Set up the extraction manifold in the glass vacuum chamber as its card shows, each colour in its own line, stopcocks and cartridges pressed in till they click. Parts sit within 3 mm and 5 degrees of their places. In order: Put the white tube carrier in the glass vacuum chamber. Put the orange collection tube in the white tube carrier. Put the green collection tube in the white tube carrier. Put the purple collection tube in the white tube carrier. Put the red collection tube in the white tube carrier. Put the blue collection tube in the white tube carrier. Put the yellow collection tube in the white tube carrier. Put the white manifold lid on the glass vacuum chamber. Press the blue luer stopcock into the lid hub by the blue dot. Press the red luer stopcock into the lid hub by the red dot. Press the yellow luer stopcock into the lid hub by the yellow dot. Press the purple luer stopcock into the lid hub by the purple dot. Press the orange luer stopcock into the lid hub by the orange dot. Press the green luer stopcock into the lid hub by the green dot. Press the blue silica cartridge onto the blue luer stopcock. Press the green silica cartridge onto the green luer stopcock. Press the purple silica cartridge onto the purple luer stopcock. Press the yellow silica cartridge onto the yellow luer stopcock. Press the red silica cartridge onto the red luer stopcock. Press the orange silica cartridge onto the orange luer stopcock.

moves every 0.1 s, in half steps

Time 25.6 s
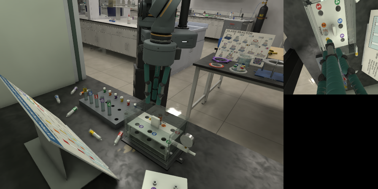C529 R512577386497600499481499402028e514459426

R407502554502514498500
R406502552502514500500
R408504552500514500500
R409504554500514500500
R407502554500514498500
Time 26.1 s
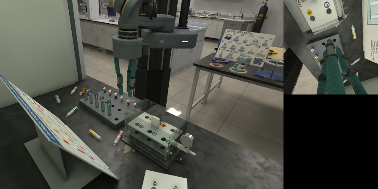C529 R487577400499600499468499405028e496456435

R410506551500514498500
R427528543500512500500
R448548530500508502500
R474550514
R492540503502502500500
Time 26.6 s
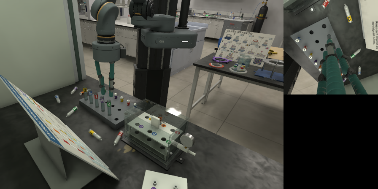C529 R471584410499600499460499408028e483460438

R500520500
hold
hold
hold
R502508498
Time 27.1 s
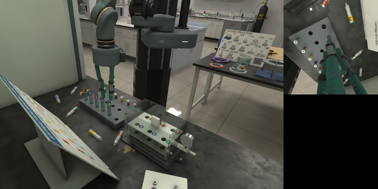C529 R470588410500600500459500409028e482462436

R502518498
R500526500
R500528500
R500524500
R500518500
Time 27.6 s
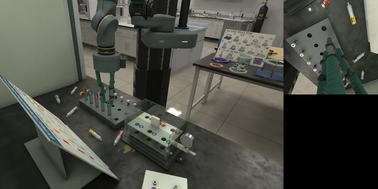C529 R470594409500600500459500409028e481467432

R500510500
hold
R500500500
R500500502500498500484
hold
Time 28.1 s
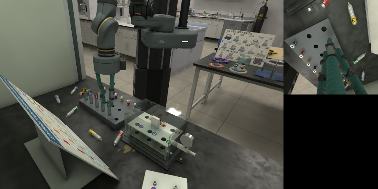C529 R470596409500600500460500408027e480468432

hold
hold
hold
hold
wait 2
R500486500
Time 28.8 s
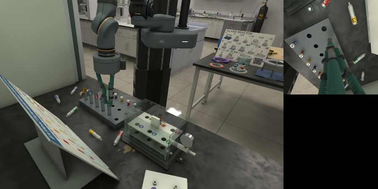C529 R470596409500600500460500408014e480468432

R500470500
R500456500
R500446500
R500426500
R502408500
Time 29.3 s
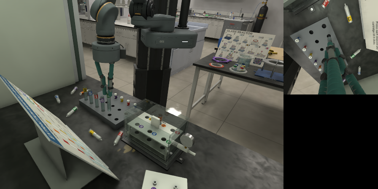C529 R470582409500600499460499408014e483458439

R506400497500502500500
R511400490
R527410474502504500500
R546428457502506500500
R564456440502508500500
